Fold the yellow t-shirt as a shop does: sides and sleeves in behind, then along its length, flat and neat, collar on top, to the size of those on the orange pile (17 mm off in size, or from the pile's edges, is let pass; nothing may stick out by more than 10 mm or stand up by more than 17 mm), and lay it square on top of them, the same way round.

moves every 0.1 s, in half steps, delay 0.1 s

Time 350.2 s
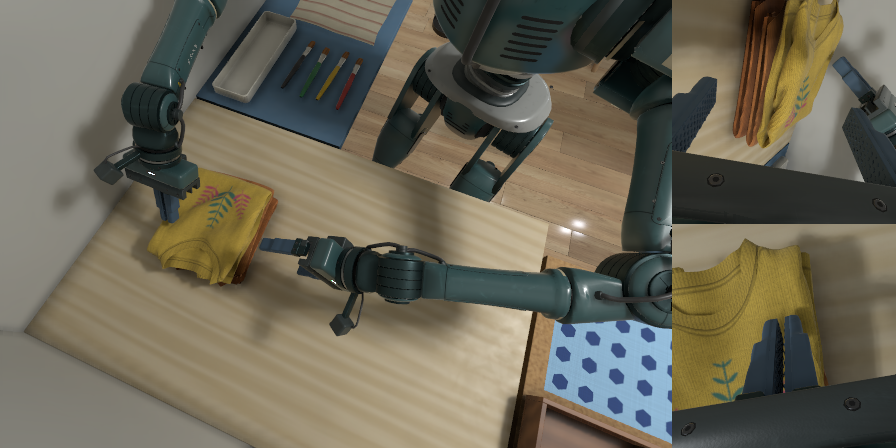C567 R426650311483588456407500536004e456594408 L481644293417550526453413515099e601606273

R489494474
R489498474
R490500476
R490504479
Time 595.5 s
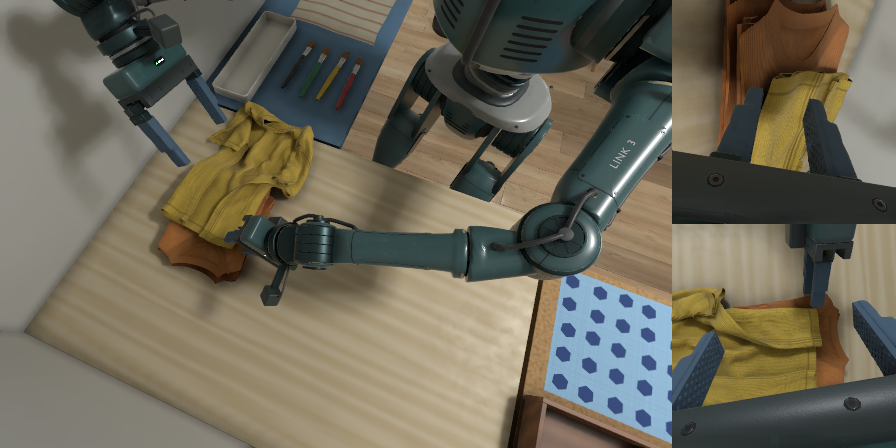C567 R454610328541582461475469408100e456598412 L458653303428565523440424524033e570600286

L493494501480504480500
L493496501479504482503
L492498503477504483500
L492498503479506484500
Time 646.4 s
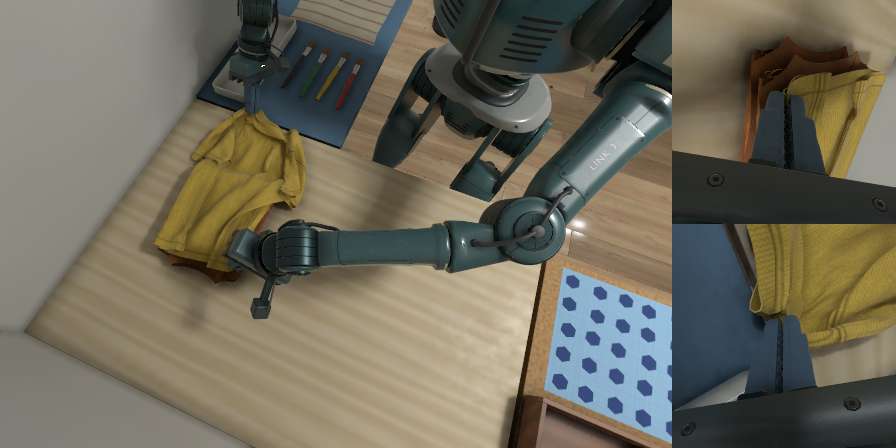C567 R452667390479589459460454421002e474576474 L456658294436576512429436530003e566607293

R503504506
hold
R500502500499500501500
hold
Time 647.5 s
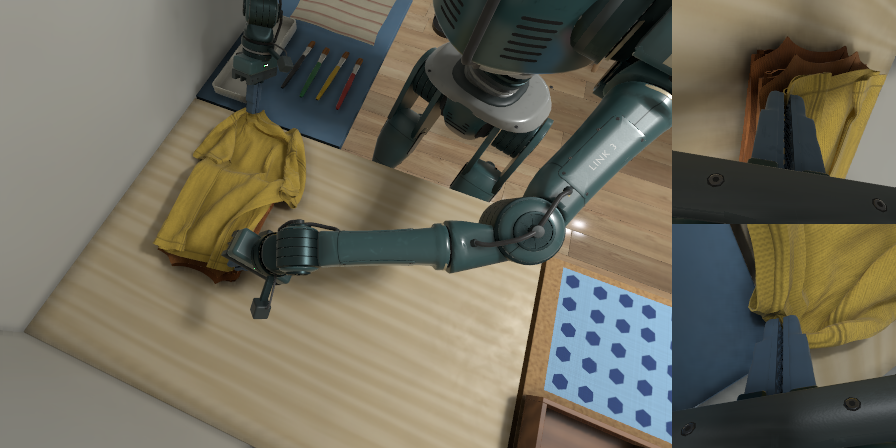C567 R452668391477587456461450422004e475575475 L456658294436576512429436530003e566607293

R500494503501500499500
R501488504504500499500
R501480504507500496506
R497468503511506494500
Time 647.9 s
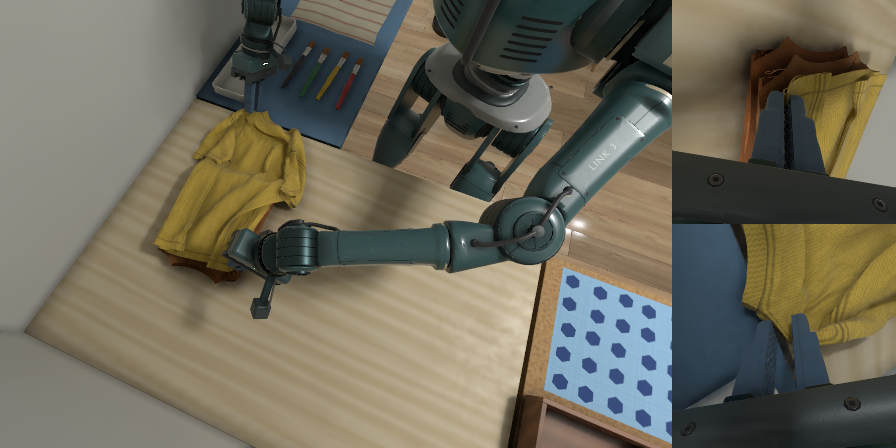C567 R452667391478587456461451422014e475574475 L456658294436576512429436530003e566607293

R496462499514510494500
R499472499510508496500
R501490499
R500500500
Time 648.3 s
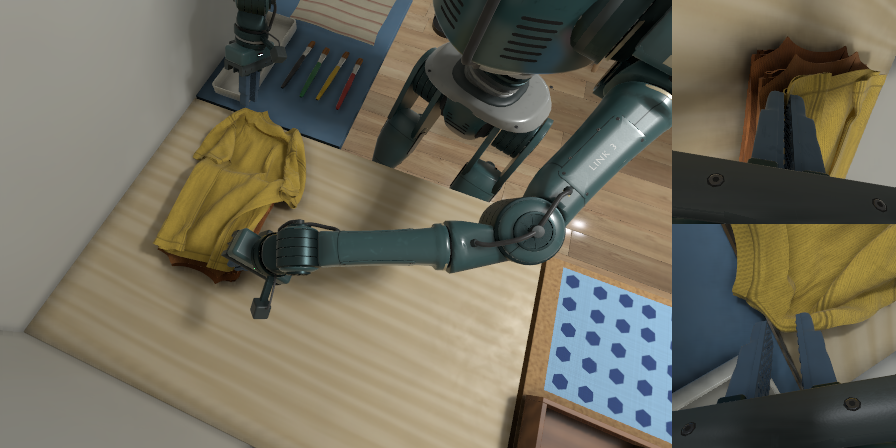C567 R452660392480591464455459421020e476573476 L456658294436576512429436530003e566607293

hold
hold
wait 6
R494492494503506497500
R489484489504512496504
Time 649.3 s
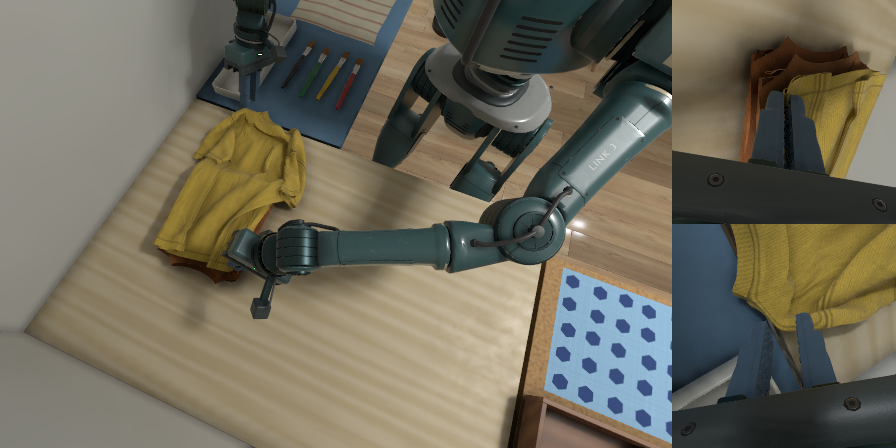C567 R452660392480591465455459421020e476573476 L456658294436576512429436530003e566607293

R483476483507520493500
R480470480510528493506
R479470476511530492500
R477474474511530492503
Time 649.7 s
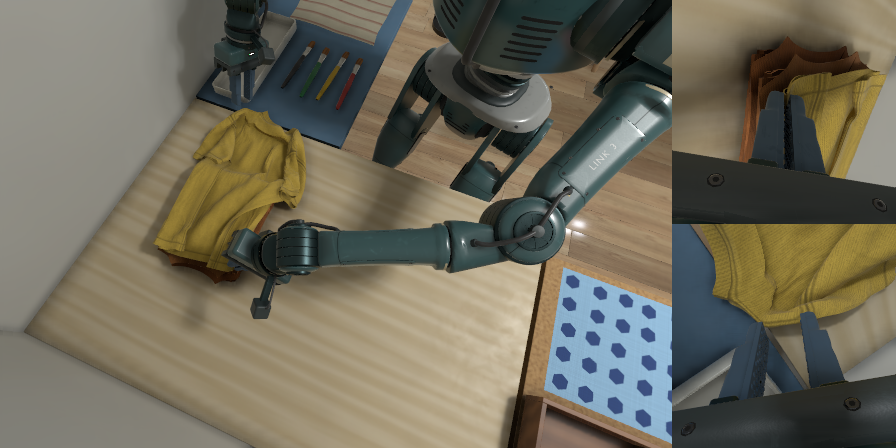C567 R449655388480594472442465426026e473577473 L456658294436576512429436530003e566607293

R477480474510530490500
R477486474509530492500
R476492473509530492500
R478496472507530490503
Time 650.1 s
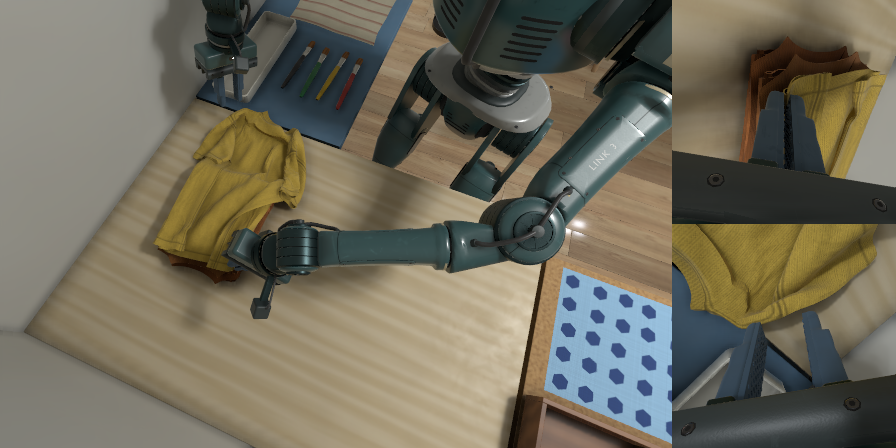C567 R444650383482597484425475439029e467585465 L456658294436576512429436530003e566607293

R478500472506530492500
R478502472504530493500
R476502473503530492500
R476502470504532490500e482518450
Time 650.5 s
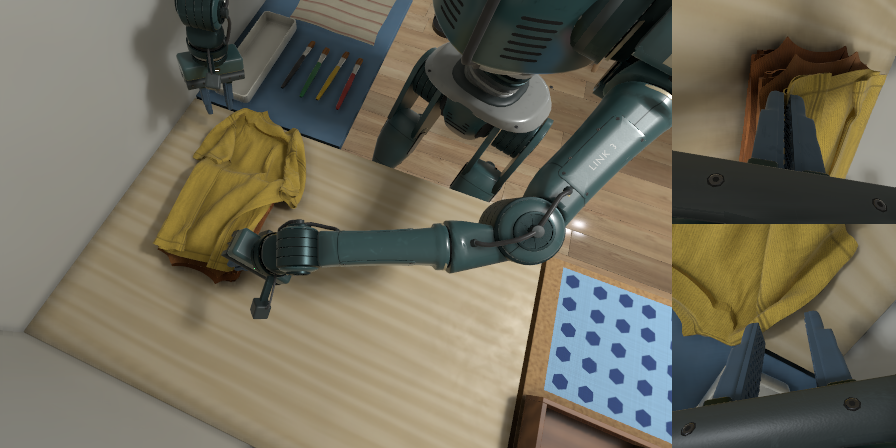C567 R439650377486599492412484456032e462592455 L456658294436576512429436530003e566607293

R476502470504532490500
R476502470503530492503
R475504469503530492500
R475506469503530492500
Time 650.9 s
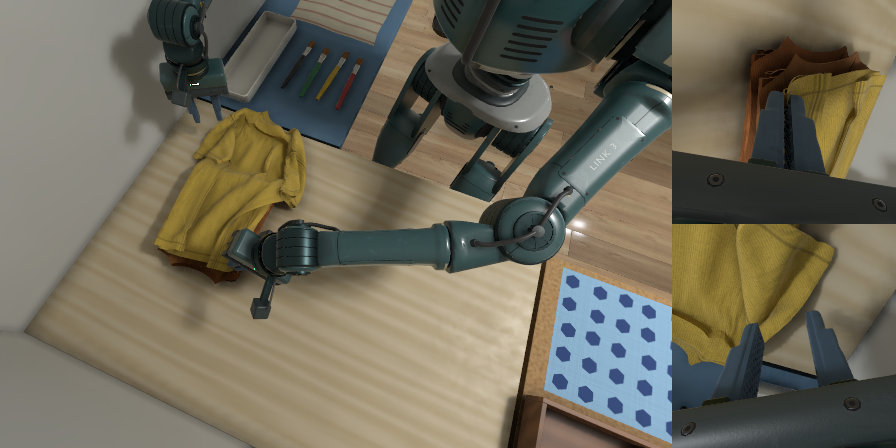C567 R435650372491600497404491475034e459596445 L456658294436576512429436530003e566607293

R476512470503528492500
R480516474501522493500
R485518482500516494500
R490516487500510497500
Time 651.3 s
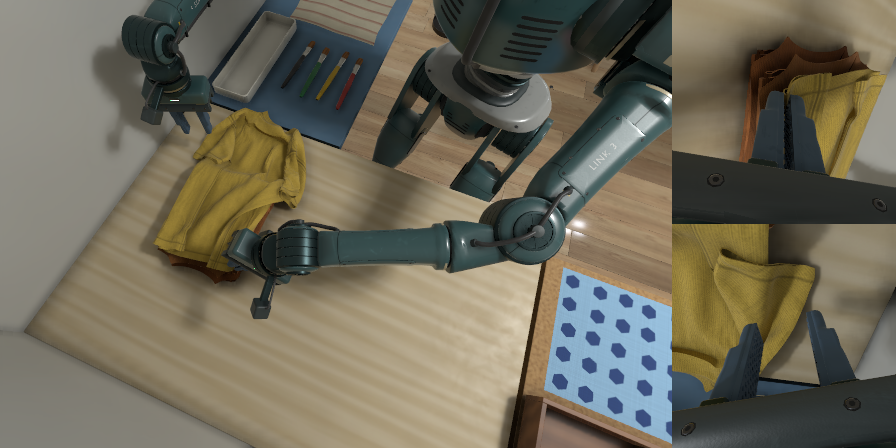C567 R429653365499600500400499498035e457600435 L456658294436576512429436530003e566607293

R494510494500506500500
hold
hold
hold
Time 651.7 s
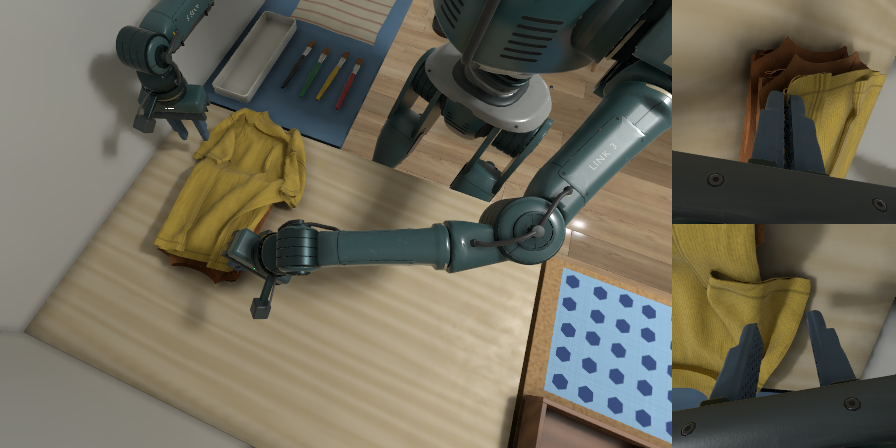C567 R428655363500600500400500503035e457601432 L456658294436576512429436530003e566607293

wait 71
R499504499
R496510499500502500500
R494518497499504501500
R492522497500504503500
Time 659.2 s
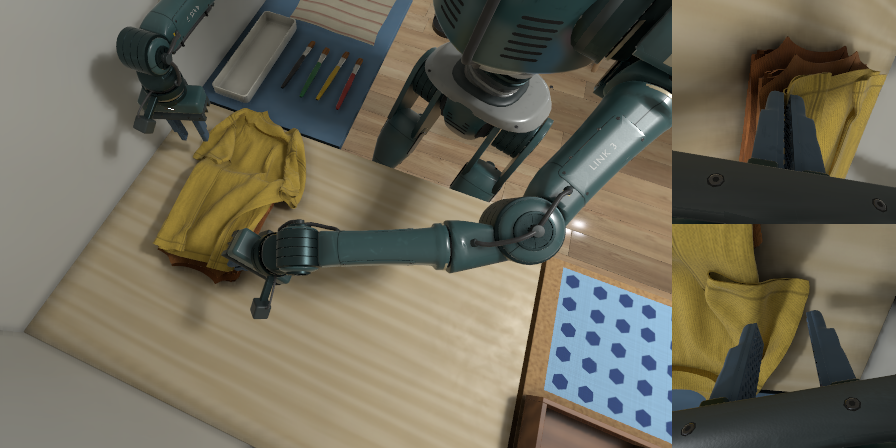C567 R428656363500600500400500503035e457601432 L456658294436576512429436530003e566607293

R492524497500504503500
R494524497500504503500
R496524499500504503500
R496524499500504503500
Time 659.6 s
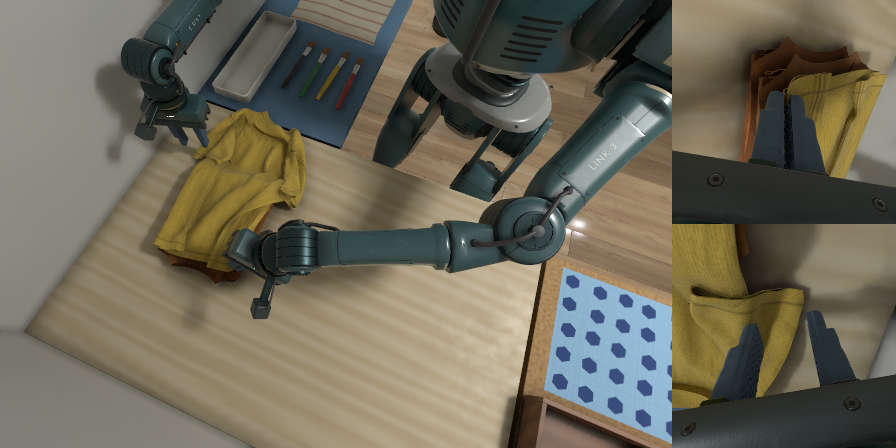C567 R426661362498600500400498507035e458603431 L456658294436576512429436530003e566607293

R494524500
R496524499500502500500
R497522500500502500500
R499518499
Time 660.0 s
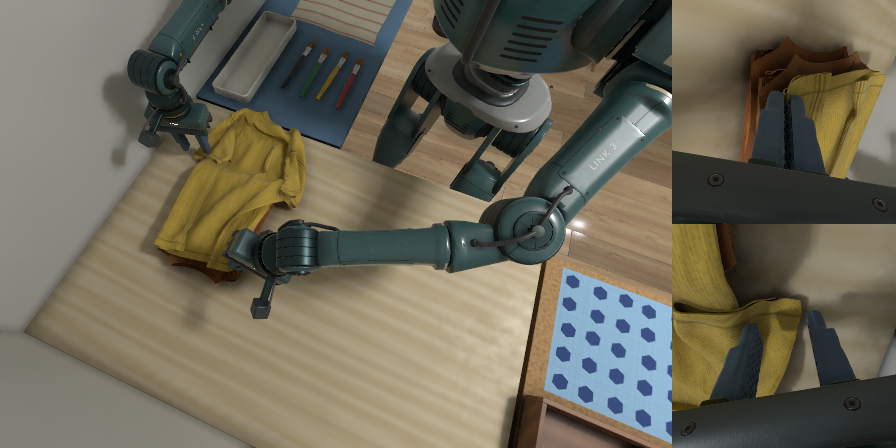C567 R425666362497600500400497509035e458605430 L456658294436576512429436530003e566607293

R499512499
R500508500
hold
R499502501
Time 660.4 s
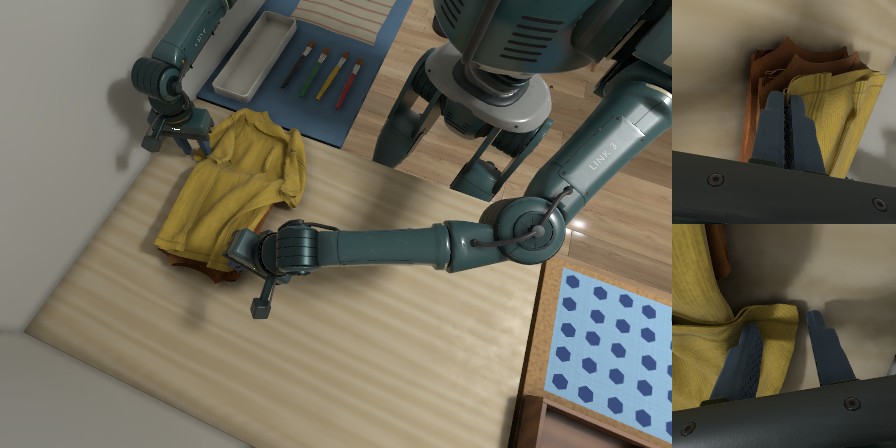C567 R425669362497600500400497509035e458606430 L456658294436576512429436530003e566607293

hold
R500500500
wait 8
R500502500
R500506500
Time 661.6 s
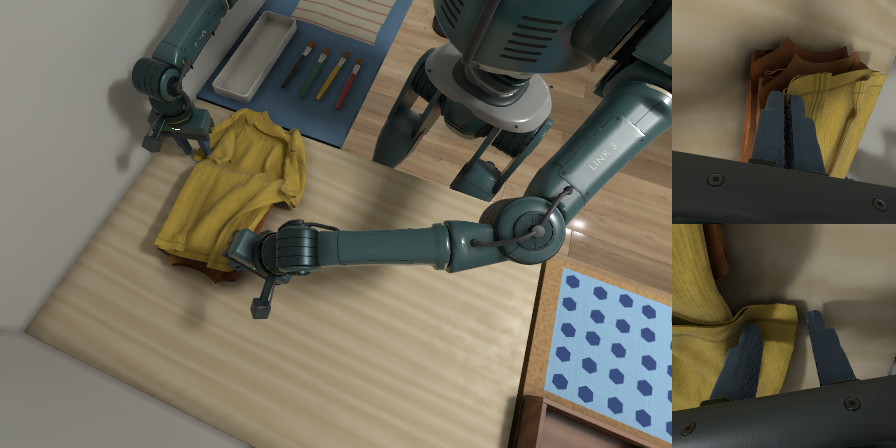C567 R425669362497600500400497509035e458606430 L456658294436576512429436530003e566607293

R501508499
R501508499501500501500
R500508500
R500508500
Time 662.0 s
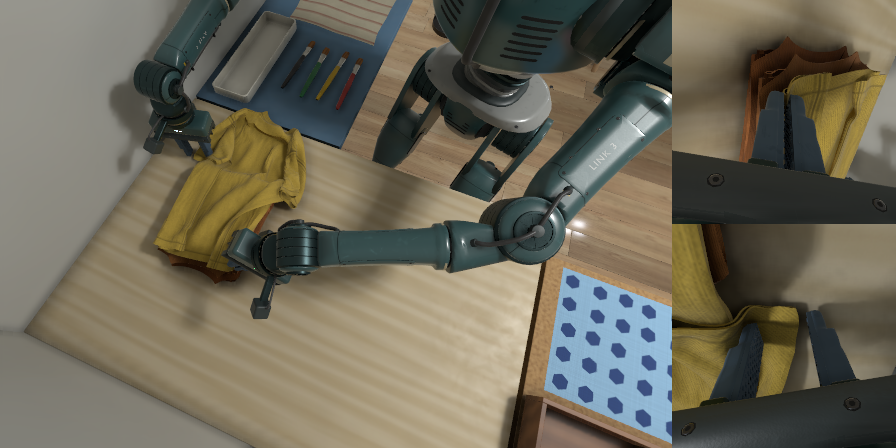C567 R425671362496600500401496509035e458606429 L456658294436576512429436530003e566607293

R500506500
hold
hold
hold
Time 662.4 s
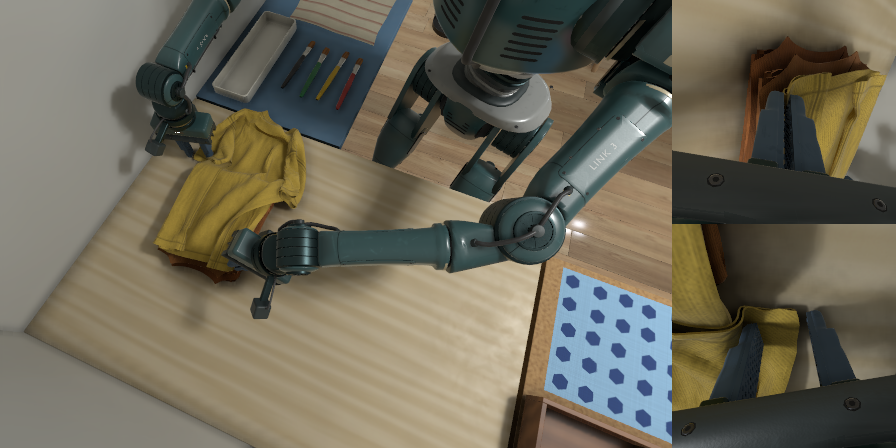C567 R425672362496600500401496509035e459607429 L456658294436576512429436530003e566607293

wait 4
R500504500
hold
R500506500
R500506500500500500494
hold
hold
R499506501500500500497
R499506501500500500490
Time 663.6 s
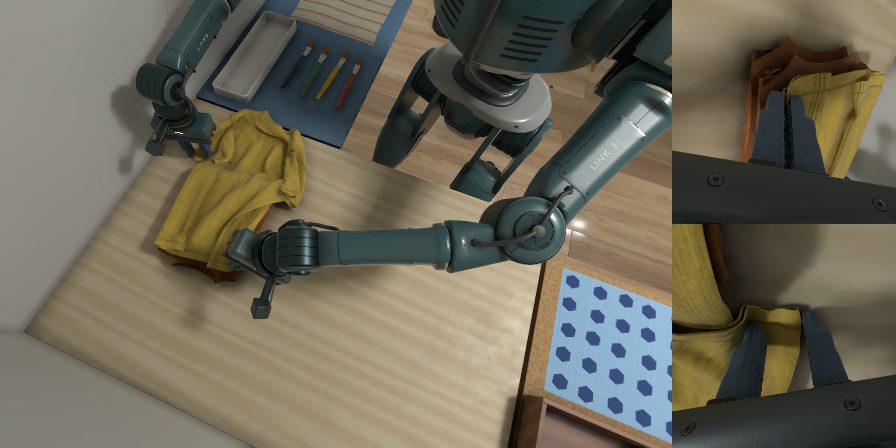C567 R425672362497600500400497509029e459607429 L456658294436576512429436530003e566607293

hold
R499504501501500501509
hold
hold
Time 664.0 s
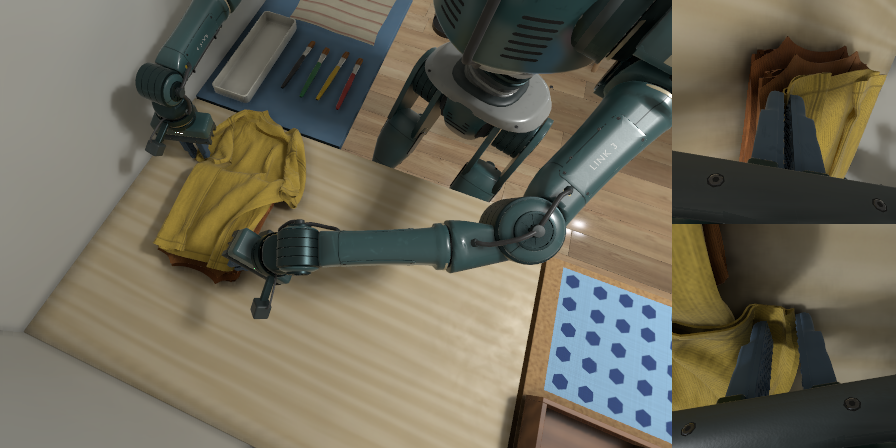C567 R425672362497600500400497509023e459607429 L456658294436576512429436530003e566607293

hold
R500506500500500500496
hold
R500506500500500500497
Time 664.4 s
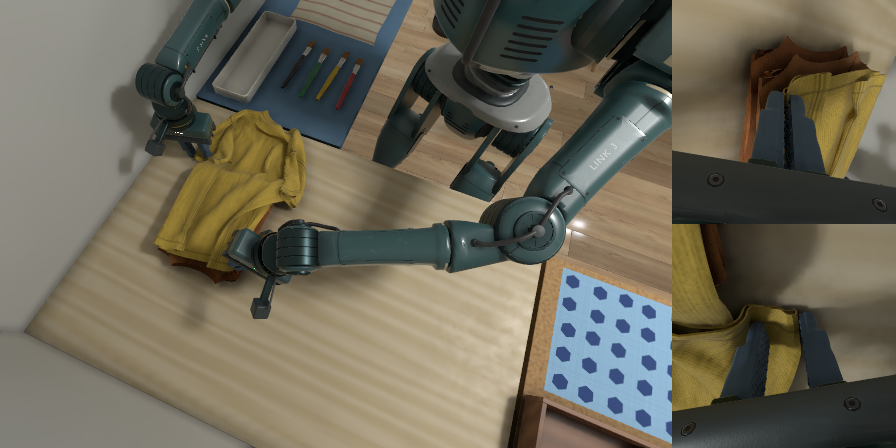C567 R425672362497600500400496509025e459607429 L456658294436576512429436530003e566607293

hold
hold
hold
R499506501501500501497
hold
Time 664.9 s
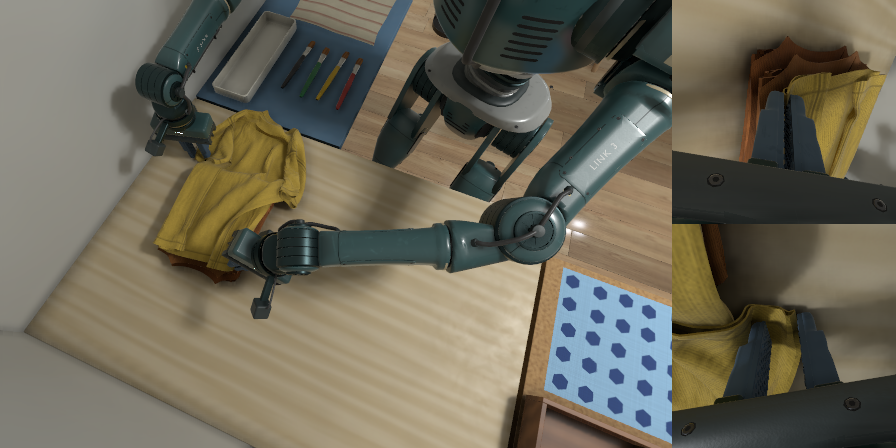C567 R425672362497600500400497509019e459607429 L456658294436576512429436530003e566607293

R499506501500500500497
hold
hold
hold
R499506501501502501497
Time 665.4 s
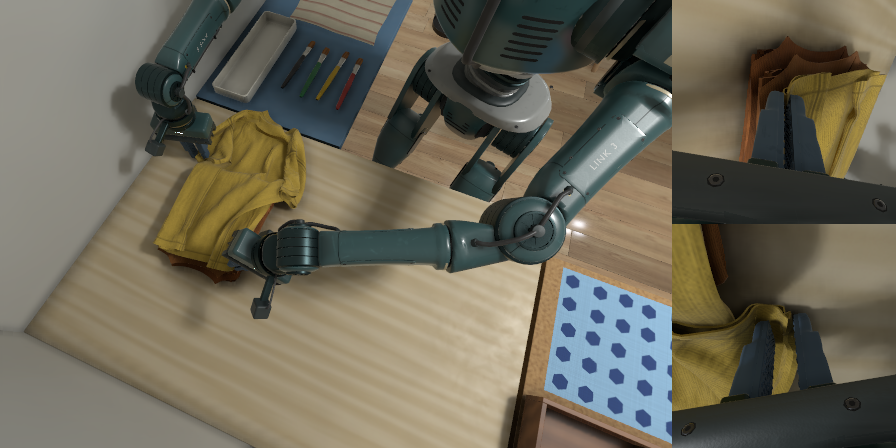C567 R425672362497600500400497509016e459607429 L456658294436576512429436530003e566607293

hold
hold
hold
R499506501500500500496
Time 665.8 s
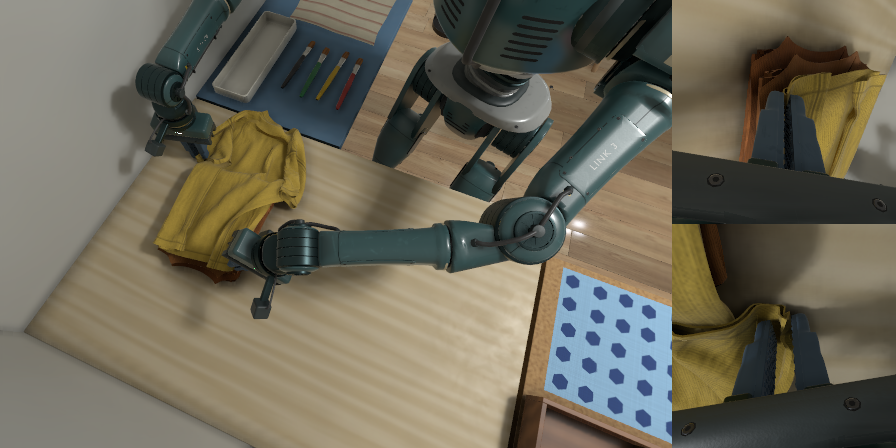C567 R425672362497600500401497510014e459607429 L456658294436576512429436530003e566607293

hold
R499506501501500501497
hold
R500506500500500500504
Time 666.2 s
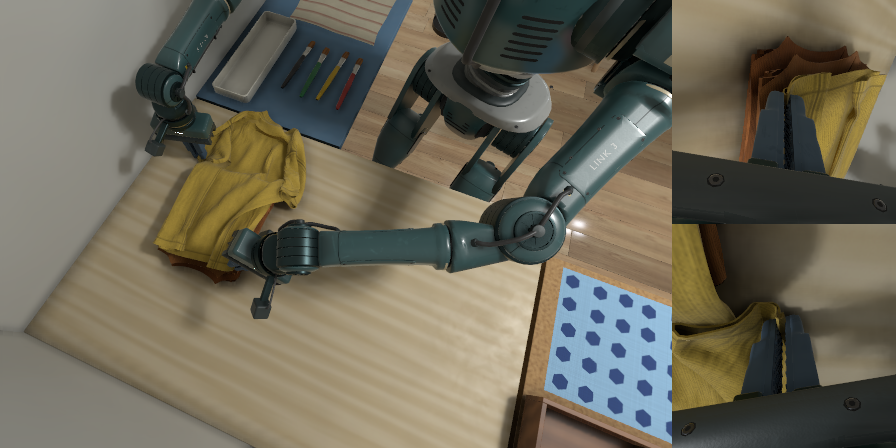C567 R425672362496600501401496510005e459607429 L456658294436576512429436530003e566607293

hold
R500506500500500500497
hold
hold
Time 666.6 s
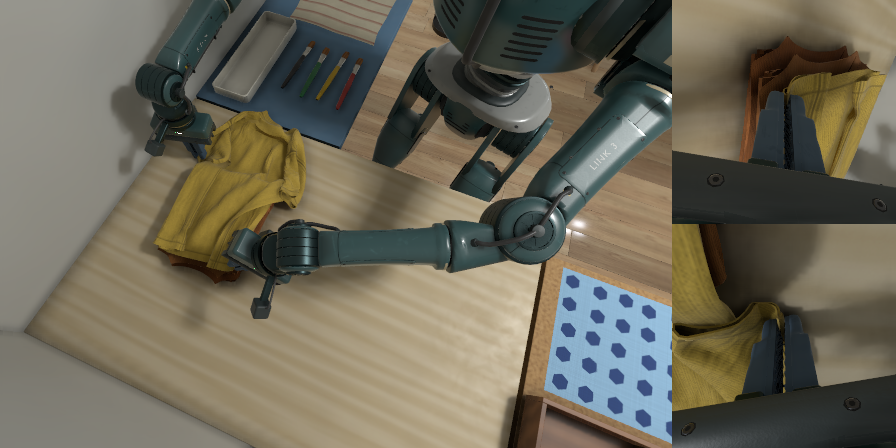C567 R425672362497600500401497510003e459607429 L456658294436576512429436530003e566607293

R499506501500500500503
R499506501500500500495
hold
hold
hold
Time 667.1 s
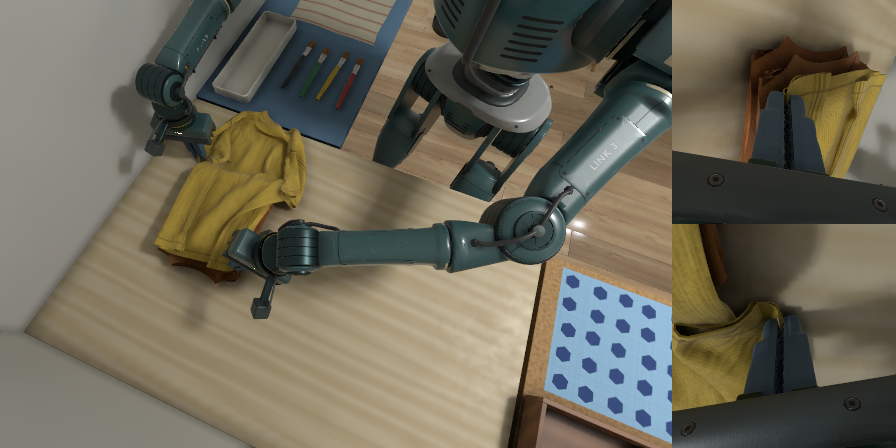C567 R425672362497600500401497510002e459607429 L456658294436576512429436530003e566607293

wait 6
R501502501
R501496501
R501486501
R501476501
R503474500
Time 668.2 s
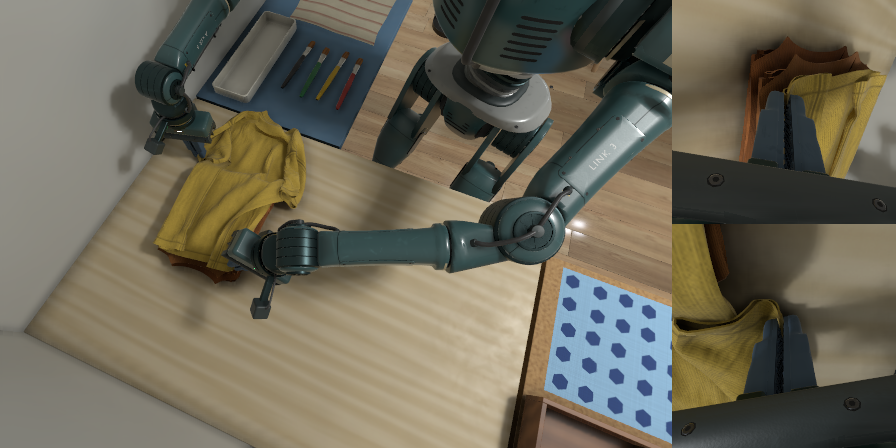C567 R425670362496600500401496510002e459606430 L456658294436576512429436530003e566607293

R503474500
R506474500501498501500
R506476500
R507476501500500500500
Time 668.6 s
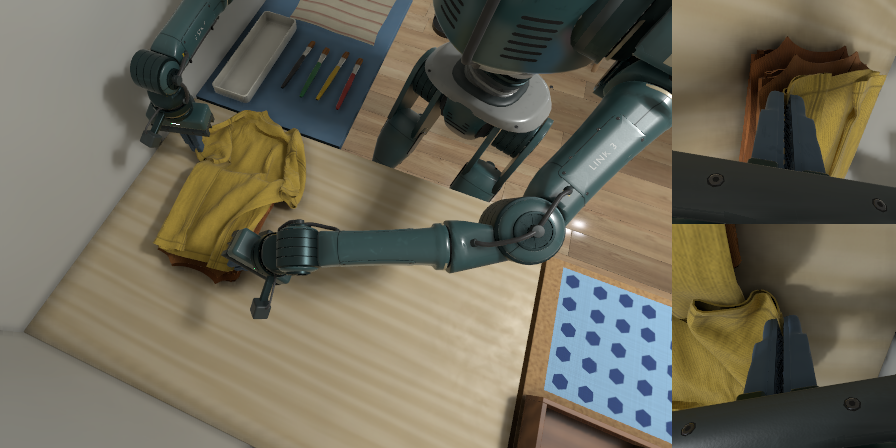C567 R426664362496600501401496509002e458604431 L456658294436576512429436530003e566607293

R508476500
R508480500
R507484499
R506488500
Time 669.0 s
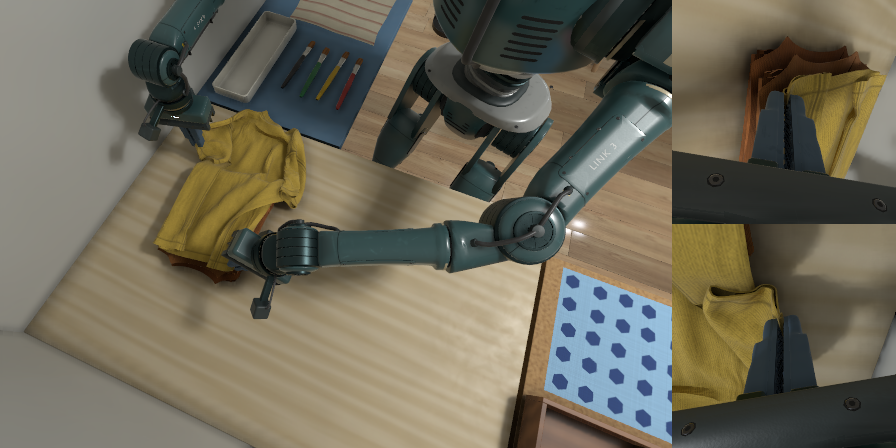C567 R428660362496600501401496509002e458603432 L456658294436576512429436530003e566607293

R504492501
R503496500
hold
hold
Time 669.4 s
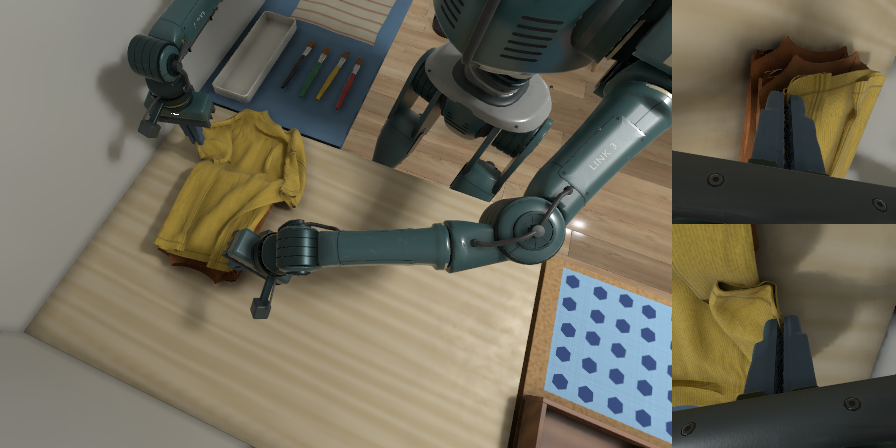C567 R428658362496600500401496509002e457602432 L456658294436576512429436530003e566607293

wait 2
R503492500
R507482499
R513470499
R517466497500498500500
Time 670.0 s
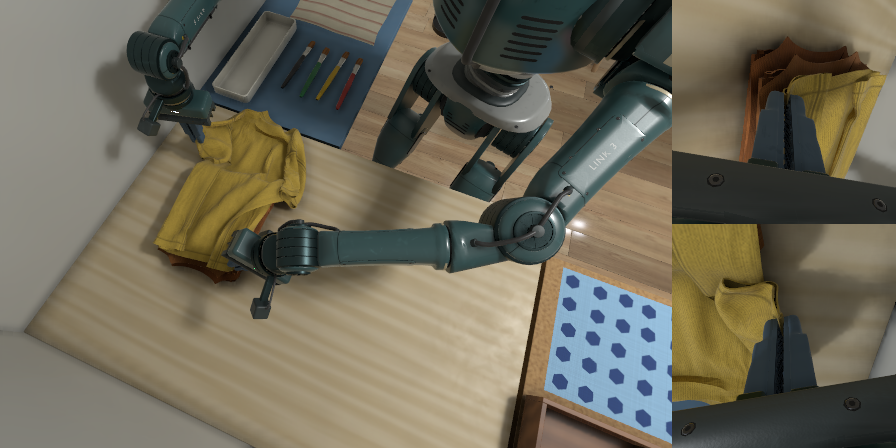C567 R429656362496600501401496509002e457602433 L456658294436576512429436530003e566607293

R520466497
R524472496500498503500
R527480496
R527484496500498503500
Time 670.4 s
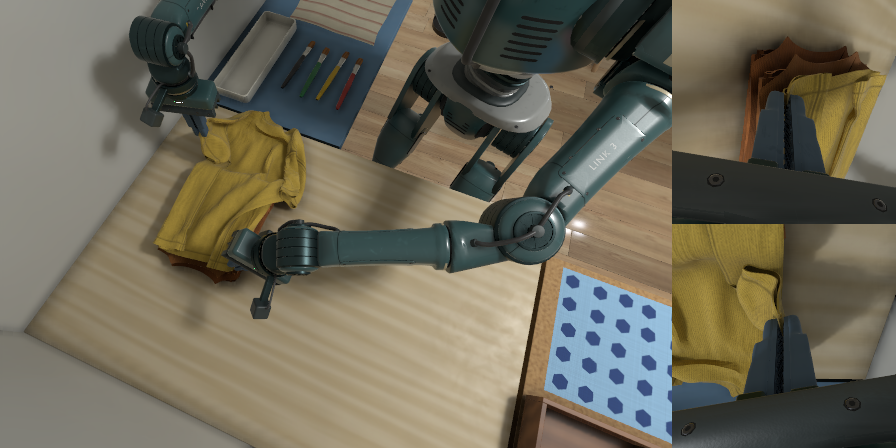C567 R434649361495600500400495508002e457600434 L456658294436576512429436530003e566607293

R528488494501498504500
R533492493500498506500
R537494492500496506500
R537494495501496507500
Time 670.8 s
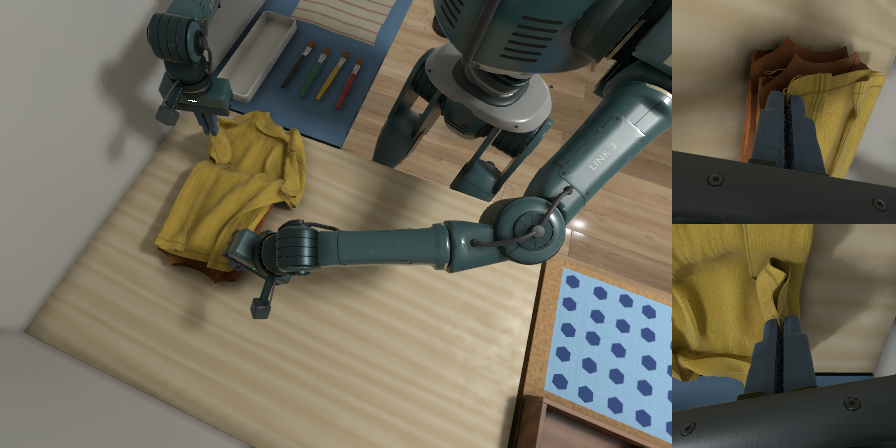C567 R440647360492600500401492507002e457599434 L456658294436576512429436530003e566607293

R537496495501496507500
R535498493501498507500
R534504495500498506500
R533510496500496508500
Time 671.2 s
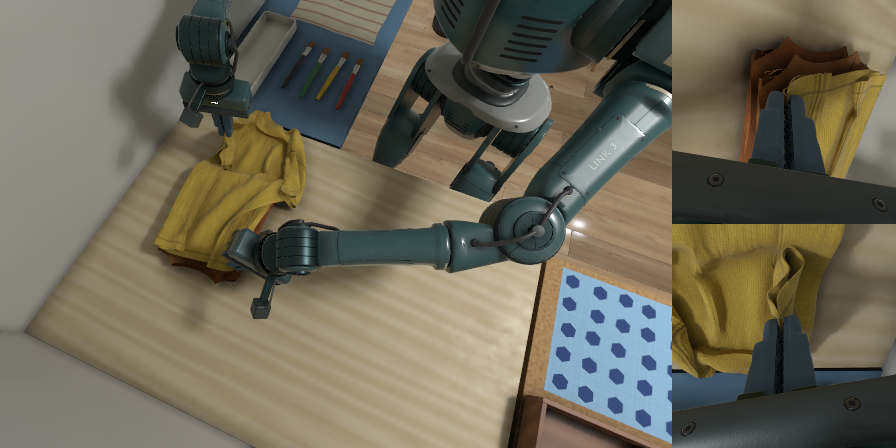C567 R448646359486599501401486504002e457600433 L456658294436576512429436530003e566607293

R531516497500496508500
R531520497500496508500
R530522496500496508500
R528524497500498508500
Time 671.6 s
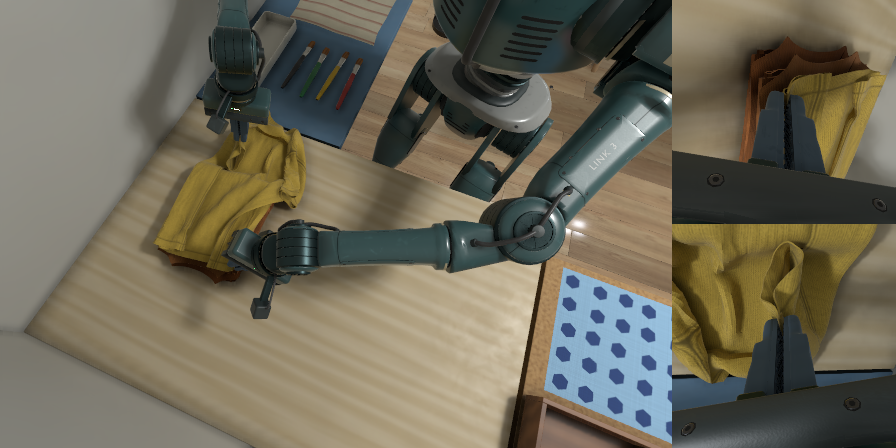C567 R455649358480598500402480502002e457602433 L456658294436576512429436530003e566607293

R527524499500498508500
R525524497500498511500
R523526497500498511500
R521528499500498508500
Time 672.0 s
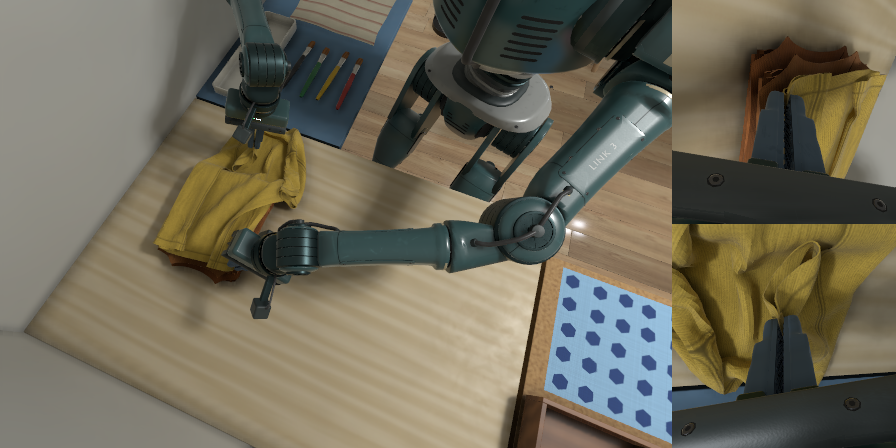C567 R461655358472596500404472500002e458605431 L456658294436576512429436530003e566607293

R518526499500498508500
R516522499500498508500
R511516500
R506512500500500503500
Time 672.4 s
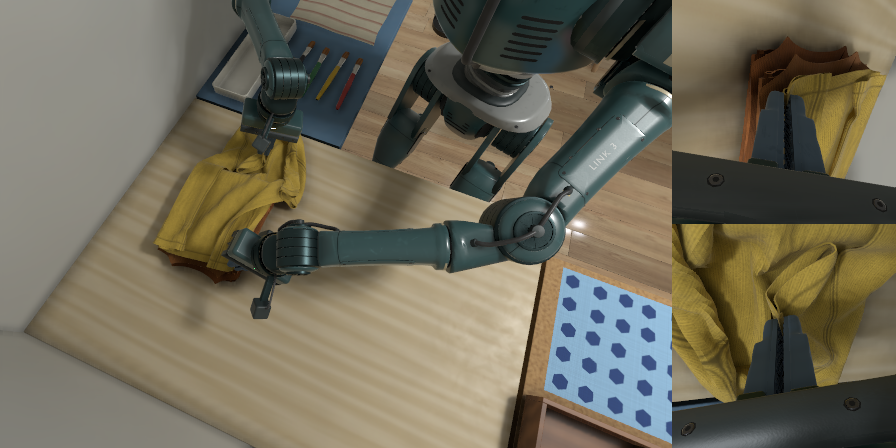C567 R464660357467594500406467499002e459608429 L456658294436576512429436530003e566607293

R503506500
hold
R500500500
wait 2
R503502500
R506502500501502501500
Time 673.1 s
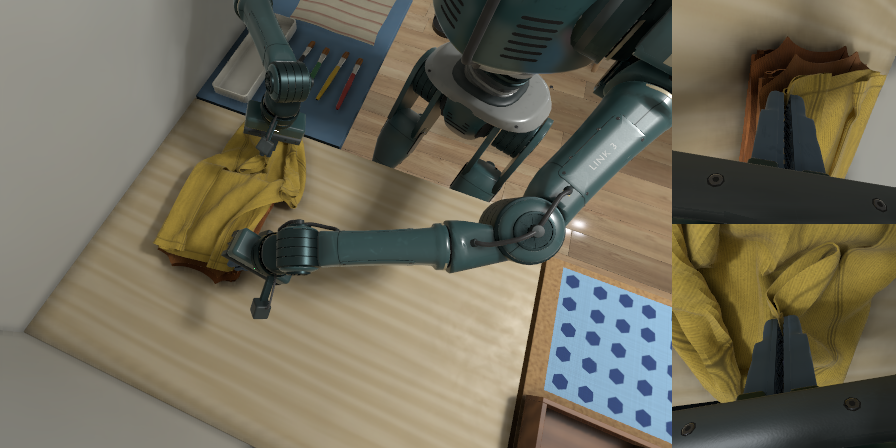C567 R465661357466594500406466499002e460609429 L456658294436576512429436530003e566607293

R511504500500502503500
R514506500500504503500
R514506500499504501500
R514508500499504501500
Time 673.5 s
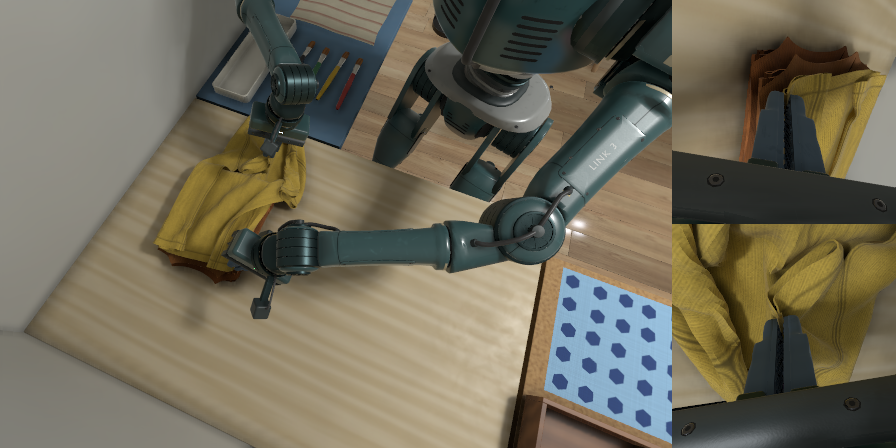C567 R467662357465594501406465501002e460610428 L456658294436576512429436530003e566607293

R513508501501504501500
R511508500501504501500
R511510500500504503500
R511512500500504503500
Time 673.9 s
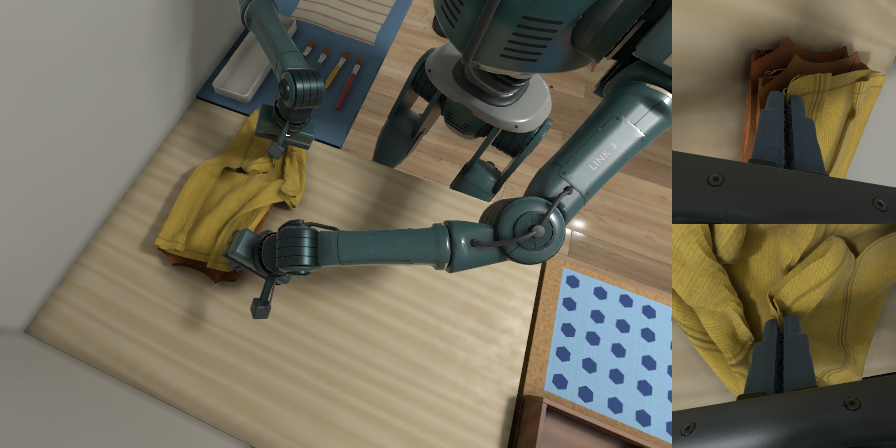C567 R470664357464593502407464504002e461612426 L456658294436576512429436530003e566607293

R510510501500504503500
R507508501
R506506500500502500500
R503504500500502500500
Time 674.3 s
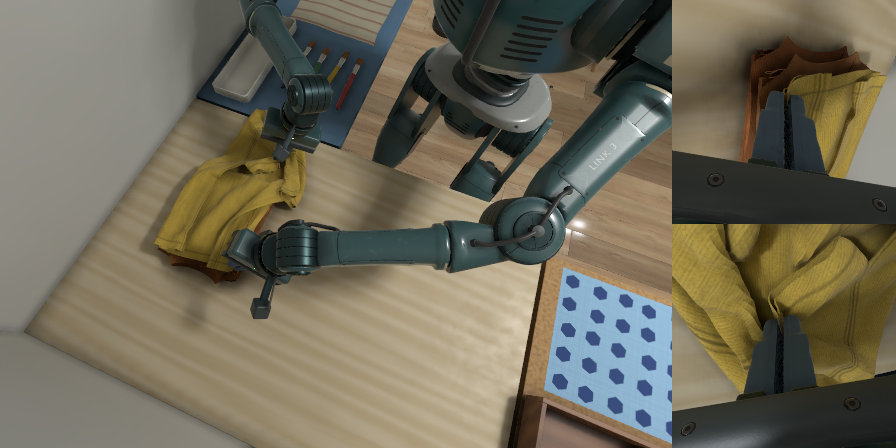C567 R472666358462593503408462506002e462614425 L456658294436576512429436530003e566607293

R501502501
hold
hold
hold
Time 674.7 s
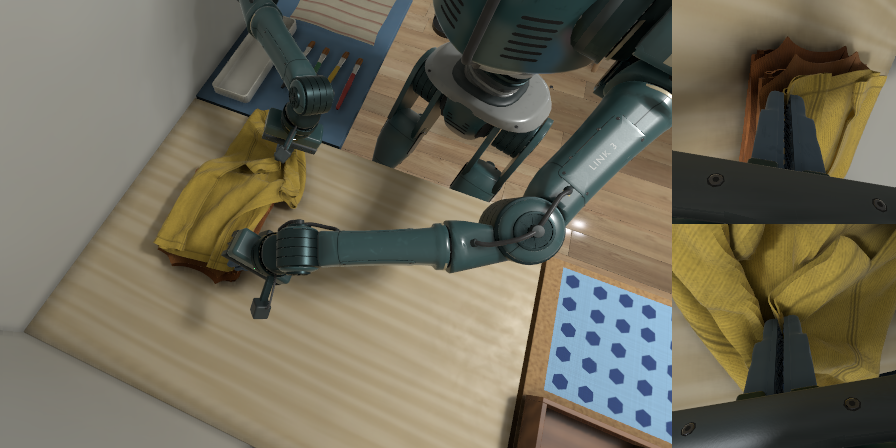C567 R472666358463593503408463507002e462615425 L456658294436576512429436530003e566607293

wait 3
R500502500500500500510
R500502500500500500511
R501502499
R503498500
R506490500e496492493
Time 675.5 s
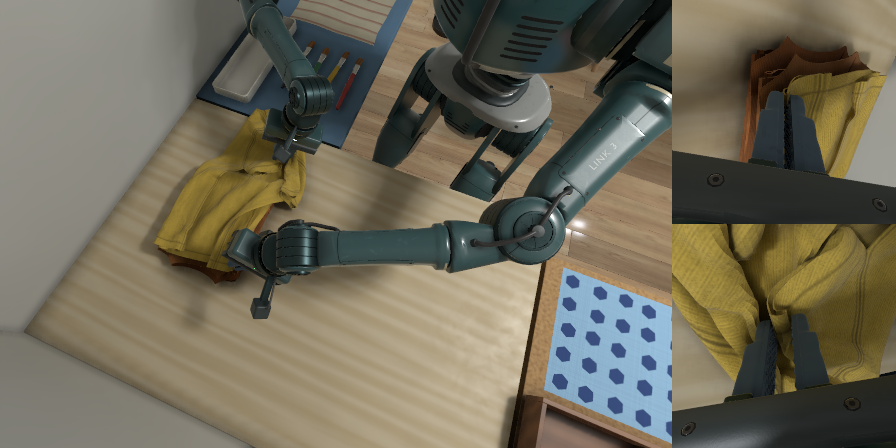C567 R472667358463593503408463507013e462615425 L456658294436576512429436530003e566607293

R507480499500502500504e493486490
R511470497500504494500e493484490
R513466496499506490500e492480491
R508478497500506492500e492484494
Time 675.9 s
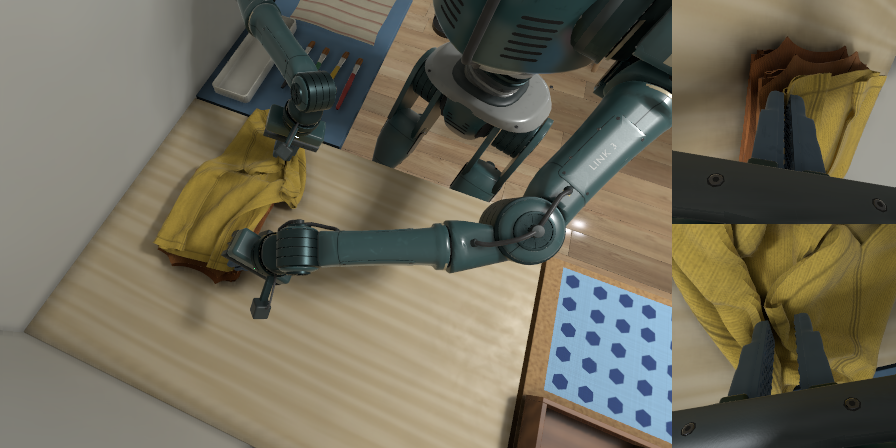C567 R474663357464593503407464509017e461612423 L456658294436576512429436530003e566607293

hold
hold
hold
R500490492497504497503
